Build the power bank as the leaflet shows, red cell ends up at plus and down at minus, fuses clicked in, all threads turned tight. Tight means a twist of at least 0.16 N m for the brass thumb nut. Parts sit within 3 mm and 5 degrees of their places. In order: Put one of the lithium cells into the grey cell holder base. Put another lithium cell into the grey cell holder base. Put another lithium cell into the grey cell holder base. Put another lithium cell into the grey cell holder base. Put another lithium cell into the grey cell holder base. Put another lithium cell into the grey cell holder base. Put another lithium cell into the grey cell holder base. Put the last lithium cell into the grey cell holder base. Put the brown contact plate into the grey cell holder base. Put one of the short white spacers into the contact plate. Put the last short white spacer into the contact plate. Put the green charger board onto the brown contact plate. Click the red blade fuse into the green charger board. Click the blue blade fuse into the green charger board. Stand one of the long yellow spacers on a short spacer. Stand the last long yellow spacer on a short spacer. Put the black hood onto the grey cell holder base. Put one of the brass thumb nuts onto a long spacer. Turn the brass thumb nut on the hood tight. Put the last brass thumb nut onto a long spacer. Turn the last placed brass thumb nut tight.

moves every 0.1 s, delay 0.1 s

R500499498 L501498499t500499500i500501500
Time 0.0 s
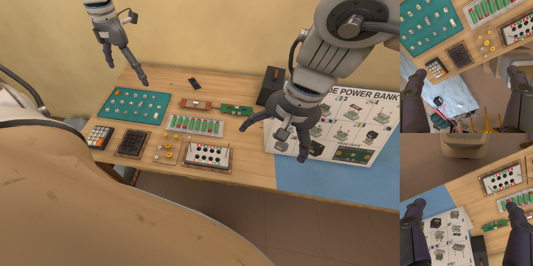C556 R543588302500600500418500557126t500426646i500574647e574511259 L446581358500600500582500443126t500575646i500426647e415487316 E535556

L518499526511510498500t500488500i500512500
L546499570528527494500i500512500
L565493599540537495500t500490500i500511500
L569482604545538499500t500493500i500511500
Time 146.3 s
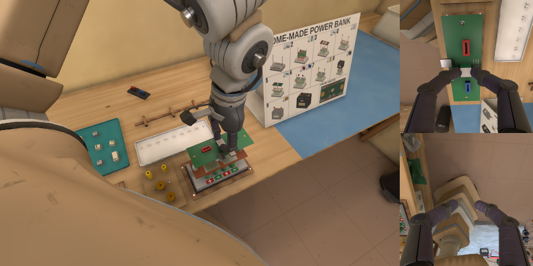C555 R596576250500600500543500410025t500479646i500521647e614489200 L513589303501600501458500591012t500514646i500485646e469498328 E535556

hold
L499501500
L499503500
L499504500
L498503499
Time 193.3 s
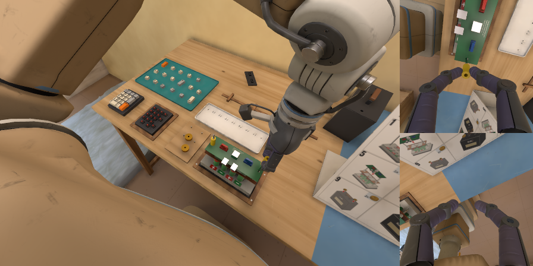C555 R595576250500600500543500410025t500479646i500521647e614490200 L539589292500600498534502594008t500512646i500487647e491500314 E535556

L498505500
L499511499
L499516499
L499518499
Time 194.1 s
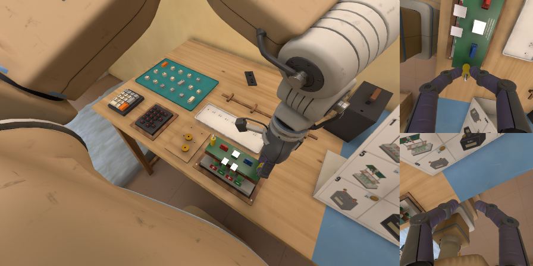C555 R595576250500600500543500410025t500479646i500521647e614490200 L539599292500600498534502594008t500512646i500487647e494506315 E535556

L499500500
hold
hold
L498498500t500497499i500505498
L498497500t500499500i500501500
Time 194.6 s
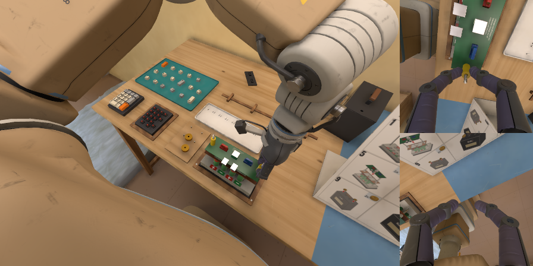C555 R595576250500600500543500410025t500479646i500521647e614490200 L539600292500600498534502594008t500512646i500487647e494507316 E535556

L498493500t500502500i500498500
L499487499t500504500i500496500
L499474499t500511499i500490499
L499463499501500500500t500518500i500483500
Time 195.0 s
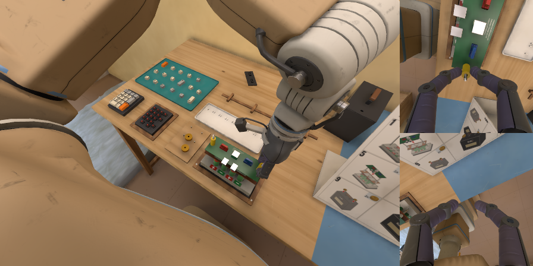C555 R595576250500600500543500410025t500479646i500521647e614490200 L539598292500600498534502594013t500515646i500485647e493506315 E535556

L498463499t500514500i500486500
L498472499501500500500
L499484500501500500500
hold
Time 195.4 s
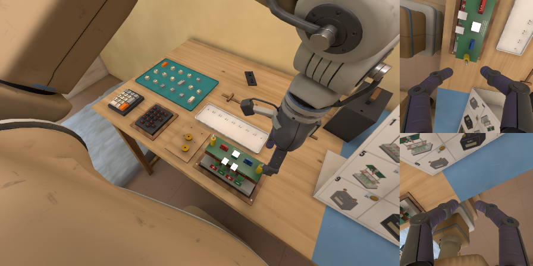C555 R595576250500600500543500410025t500479646i500521647e614490200 L539584292501600499534500594045t500531646i500470647e490498313 E535556

hold
hold
L498499499
R498494499e505503502 L498495499e501498500
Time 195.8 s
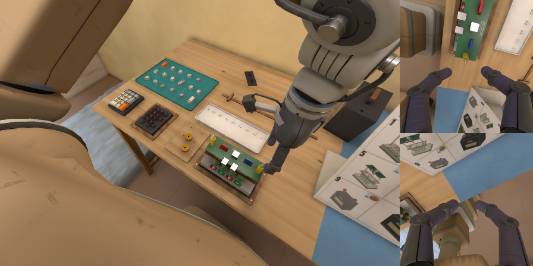C555 R595576250500600500543500410025t500479646i500521647e614490200 L539583292500600500534500594046t500532646i500469647e490497312 E535556

R498488499e510504504 L498488500e502495502
R499481500e511500506 L499481500e502491503
R499475500e509495506 L498476500e502487503
R498472500e507492506 L498472500e502484502
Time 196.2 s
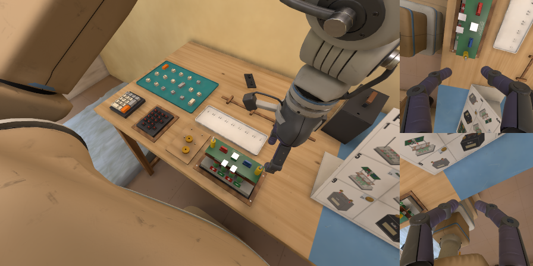C555 R596575250500600500543500410025t500479646i500521647e617495201 L539582292500600500534500594047t500532646i500469647e490499313 E535556

R498474499e506490506 L498474500e502484501
R498478499e505489505 L498478499e503485501
R498479500e504487505 L498479499e503485501
R498478500e502484504 L499478500e503484501
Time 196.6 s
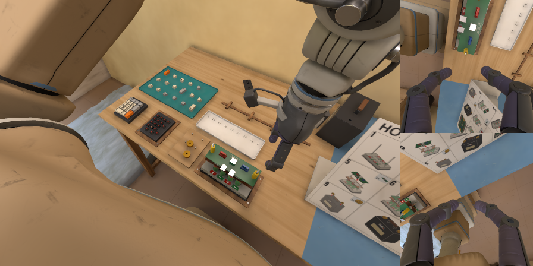C555 R596574250500600500543500410025t500479646i500521647e620500203 L539581293500600500534500594047t500532646i500469647e491501315 E535556

R498477500e500481502 L498478500e502484501
R498478499e500480501 L498479499e502485501
R498479499e500481501 L498480499e503486501
R498479500e500480501 L499479500e503486501
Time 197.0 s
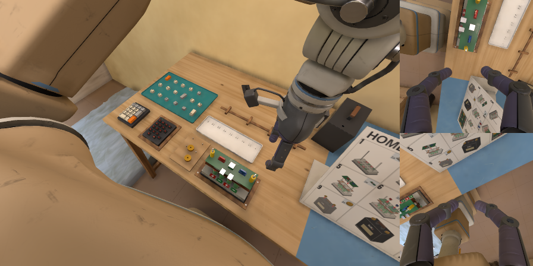C555 R596574251500600500543500410025t500479646i500521647e621501204 L539581293500600500534500594047t500532646i500469647e491503315 E535556

R498482500e501482502 L498482500e503488502
R498488500e502486502 L498488500e503491502
hold
hold
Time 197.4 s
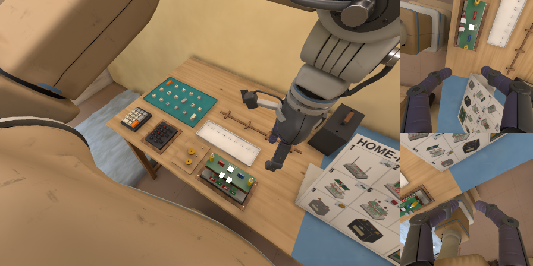C555 R596576251500600500543500410025t500479646i500521647e621501205 L540583293500600500534500594047t500532646i500469647e493506317 E535556

L498499499
hold
hold
B500500502
B501499509
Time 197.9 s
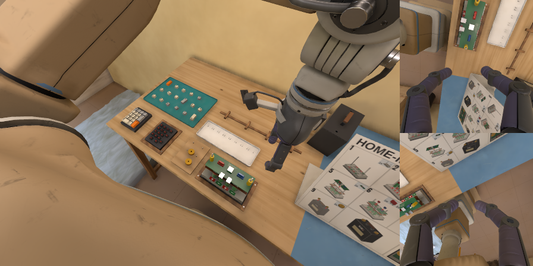C555 R596576251500600500543500410025t500479646i500521647e621500205 L540583293500600500534500594047t500532646i500469647e493506317 E535556

B502497520
R499498500 B503496532
B504495543
B506494554
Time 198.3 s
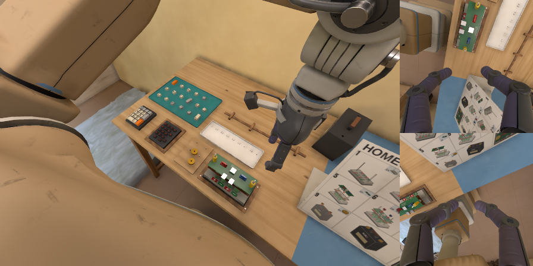C555 R596576251500600500543500410025t500479646i500521647e621500205 L540583293500600500534500594047t500532646i500469647e493506317 E535556

B507493563
B508492570
B508491575
B508491579
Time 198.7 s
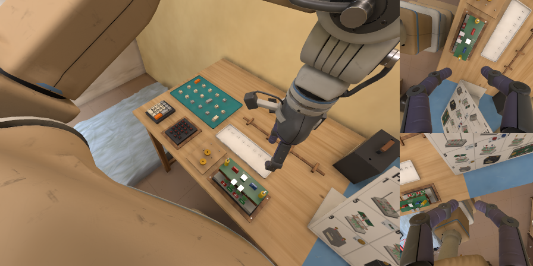C555 R596576251500600500543500410025t500479646i500521647e621500205 L540583293500600500534500594047t500532646i500469647e493506317 E535556

B508491579
B509491580
B509491578
B508492573
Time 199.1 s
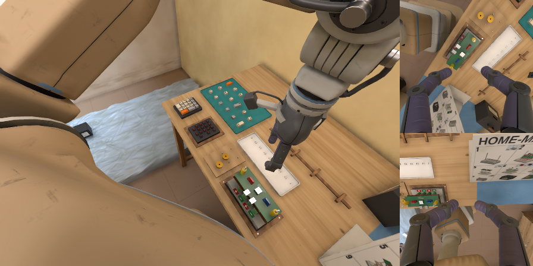C555 R596576251500600500543500410025t500479646i500521647e621500205 L540583293500600500534500594047t500532646i500469647e493506317 E535556

B507492566
B506493560
B505494550
B504495541
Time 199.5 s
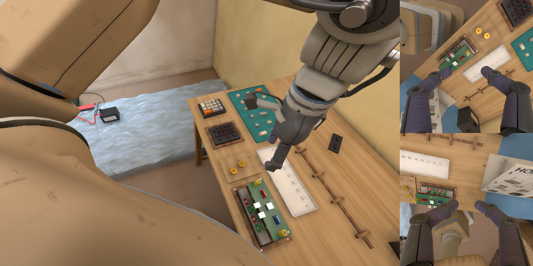C555 R596576251500600500543500410025t500479646i500521647e621500205 L540583293500600500534500594047t500532646i500469647e492506317 E535556

B503496530
B502498518
hold
hold
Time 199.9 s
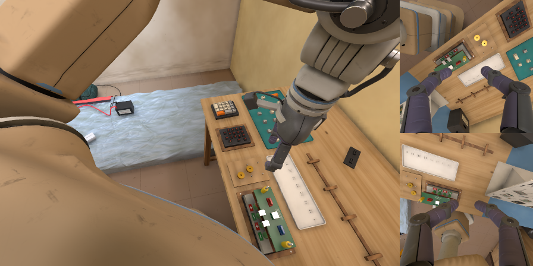C555 R596576251500600500543500410025t500479646i500521647e621500205 L540583293500600500534500594047t500532646i500469647e492506317 E535556

hold
hold
hold
E495500
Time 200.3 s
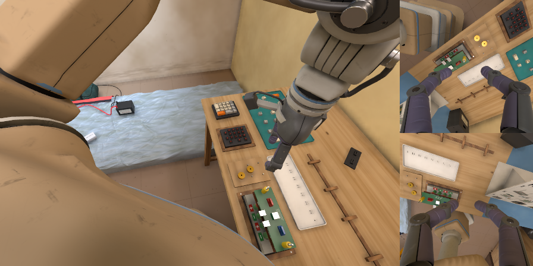C555 R596576251500600500543500410025t500479646i500521647e621500205 L540583293500600500534500594047t500532646i500469647e493506317 E535556

E474501
E442503
E411505
E392506
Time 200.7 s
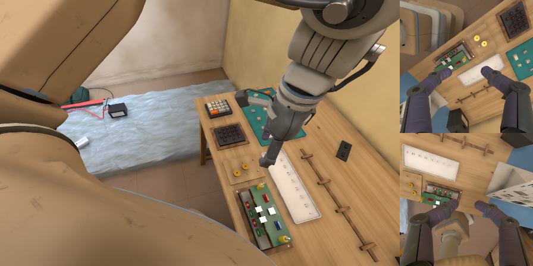C556 R594576260500600500550500414025t500479646i500521647e623500215 L534583296500600500525500597047t500532646i500469647e485505316 E530556

E392505
E413504
hold
hold
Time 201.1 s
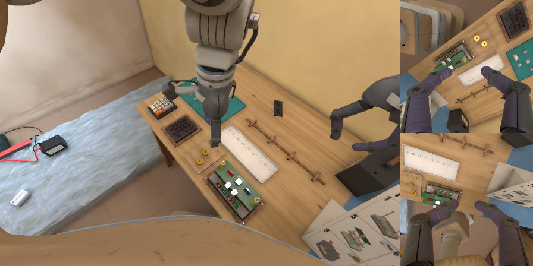C557 R574575296500600500582500443025t500479646i500521647e618500268 L504582305500600500482500598047t500532646i500469647e451505301 E505557

hold
hold
hold
hold
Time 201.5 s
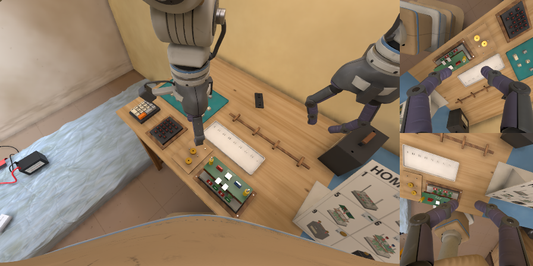C557 R568575302500600500587500450025t500479646i500521647e615500278 L497582305500600500474500597047t500532646i500469647e445505297 E500557

hold
R503500502500507500500t500495500i500504499e501499498 L491490498e492488496
R509502506500516500500e502496495 L480481498e481476491
R518504513500528500500i500503500e503493491 L463480498e464469487
R526506518500539500500t500499500e503491489 L447484497e451468482
